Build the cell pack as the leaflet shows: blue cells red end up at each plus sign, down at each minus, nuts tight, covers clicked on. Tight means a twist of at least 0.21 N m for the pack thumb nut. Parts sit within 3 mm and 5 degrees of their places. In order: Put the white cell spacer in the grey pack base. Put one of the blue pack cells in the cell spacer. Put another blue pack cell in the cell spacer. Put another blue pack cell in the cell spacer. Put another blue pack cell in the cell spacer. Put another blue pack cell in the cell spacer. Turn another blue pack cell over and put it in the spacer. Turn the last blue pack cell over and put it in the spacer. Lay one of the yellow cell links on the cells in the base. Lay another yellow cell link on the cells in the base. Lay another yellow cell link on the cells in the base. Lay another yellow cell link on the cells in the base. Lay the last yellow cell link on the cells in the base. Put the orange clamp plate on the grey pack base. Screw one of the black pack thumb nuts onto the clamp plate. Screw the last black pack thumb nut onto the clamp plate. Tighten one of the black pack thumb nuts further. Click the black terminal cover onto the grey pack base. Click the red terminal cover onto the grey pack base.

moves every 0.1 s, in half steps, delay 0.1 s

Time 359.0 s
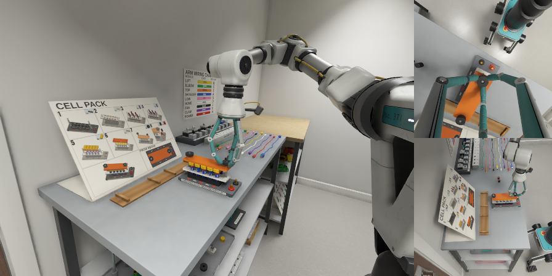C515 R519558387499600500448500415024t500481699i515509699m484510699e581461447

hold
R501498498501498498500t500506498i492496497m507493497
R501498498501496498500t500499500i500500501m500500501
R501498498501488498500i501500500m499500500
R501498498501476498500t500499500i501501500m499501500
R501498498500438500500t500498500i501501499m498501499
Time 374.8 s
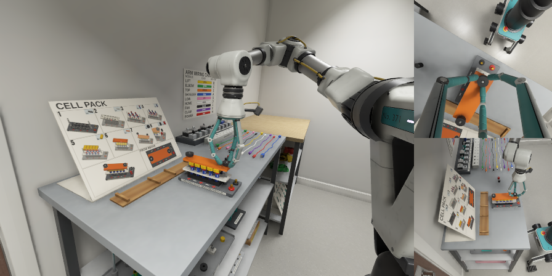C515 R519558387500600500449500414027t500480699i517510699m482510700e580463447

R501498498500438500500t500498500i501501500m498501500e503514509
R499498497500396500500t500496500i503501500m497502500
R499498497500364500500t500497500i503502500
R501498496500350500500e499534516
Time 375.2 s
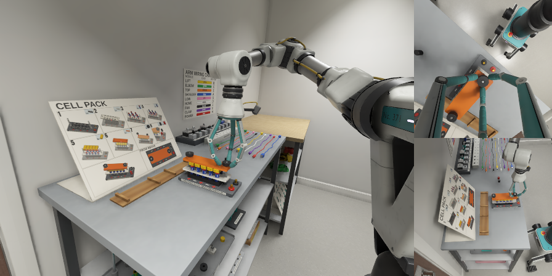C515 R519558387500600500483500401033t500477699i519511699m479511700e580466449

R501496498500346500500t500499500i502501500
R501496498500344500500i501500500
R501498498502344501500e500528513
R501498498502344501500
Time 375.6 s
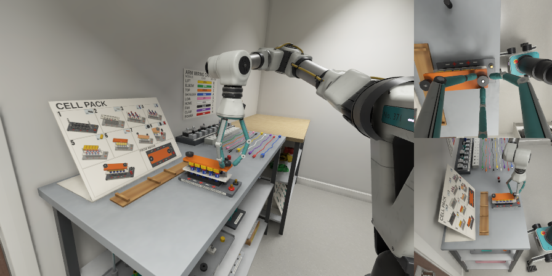C515 R519558387500600500563500422036t500476699i521512699m478512700e579471451

R501498496500344500500m500501500
R501496496500342500500e501526511
R501498498500342500500
R501498498500342500500
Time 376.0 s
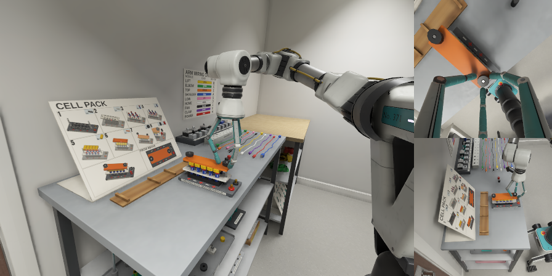C515 R519558387500600500600500498037t500476699i521512699m478513700e578474452

R501498496500344500500e501526511
R501498496500344500500
R501498496499344502500
R501498496499344502500e505524510
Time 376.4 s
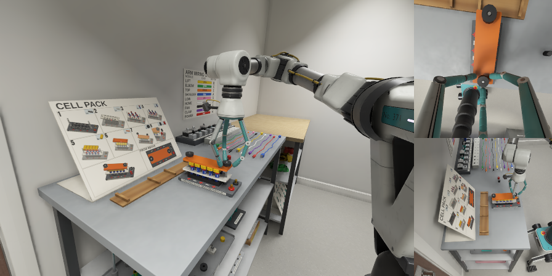C515 R519558387501600500574500567037t500476699i521512699m478513700e578477453

R501498498500344500500
R501498498500344500500
R501498498500342500500e500524506
R501498498500342500500
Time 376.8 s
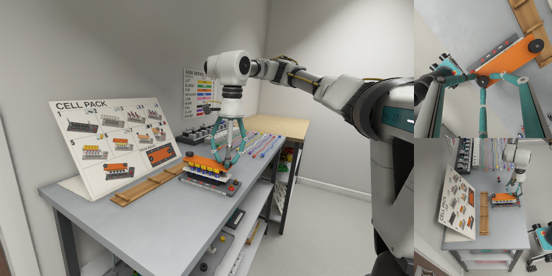C515 R519558387500600500497500600037t500476699i521512699m478513700e577481454

R503498499502342501500e502520507
R501498496502344501500
R501498496500344500500e502520507
R501498496500344500500
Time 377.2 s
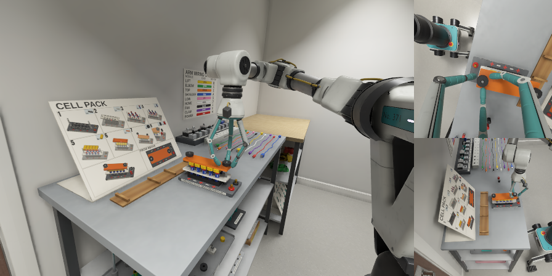C515 R519558387500600500415500553037t500476699i521512699m478513700e576485454

R501498496500344500500e505514506
R501498498500352500500
R501496498500392500500
R501498498500438500500
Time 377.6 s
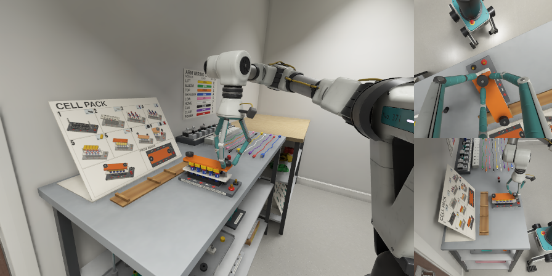C515 R519558387500600500402500481037t500476699i521512699m478513700e576486455

hold
R501498496
hold
hold
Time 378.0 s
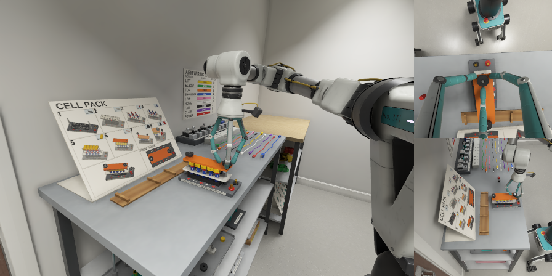C515 R519558387500600499411500455037t500476699i521512699m478513700e576487455

Rt500504500i496498500m505497500
R503498497500504500500
R503498497500508500500t500504500i496498500m505497500
R503498497500512500500t500504500i496497500m505497500
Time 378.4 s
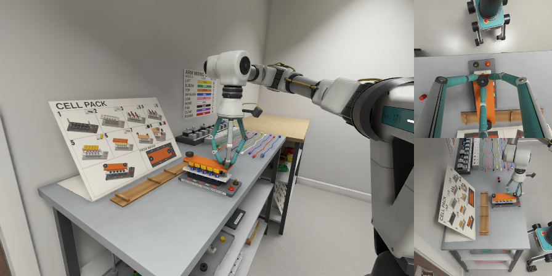C515 R519558387500600499410500456029t500479699i518511699m482510700e576487455

R503498497502518501500t500504500i496497500m501499499
R501498496502528501500t500501500i499499500m503498499
R501498496500562500500t500506498i492496497m510494496e508494502
R501498498500598500500t500509497i487494495m515490495
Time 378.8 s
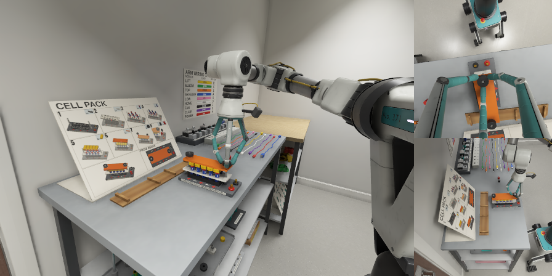C515 R519558387500600500406500467027t500481700i517509700m483511700e576487455

R501498498500626500500m513491495
R501498496500640500500t500509497e510488501
R501498496500644500500
R501498496500644500500e509484499
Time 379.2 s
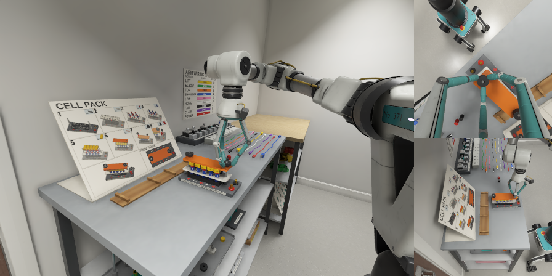C515 R519558387500600500409500542024t500482699i516508699m484510699e576484454

R501498496500644500500
R501498496500644500500e512484502
R503498497500644500500i487496496m512490496
R501498498500644500500
